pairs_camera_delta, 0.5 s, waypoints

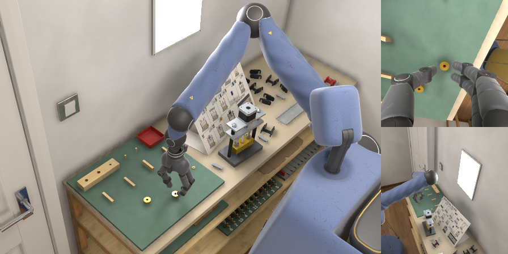R -57 227 1827, -2 74 67, 87 35 -35, 31, tips 0 -27 177, 15 26 178, -15 26 178. Base. Camera 2334, 6 -73 -68

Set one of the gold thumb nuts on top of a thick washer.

position x=-5 y=+26 z=+24 rotation rx=+0.0 ry=+0.0 rz=+0.1 grip=-1 thumb thumb_x=+0 thumb_y=+0 thumb_z=-1 index index_x=+0 index_y=+0 index_z=+0 middle middle_x=+0 middle_y=-1 middle_z=+0 | base forward=+0 left=+0 turn_left=+0.0
